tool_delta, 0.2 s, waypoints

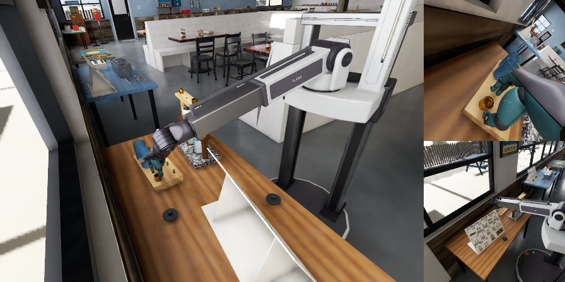R -256 605 735, 0 100 0, -60 0 80, 46, tips 15 17 122, 23 78 123, 6 78 122, -8 31 78, -18 32 70. Base. Camera 683, -2 53 85, 100 4 0

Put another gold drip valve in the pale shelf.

R501500520500501500491t500506500i500493500m501494500r500500499l500500501 B500500500
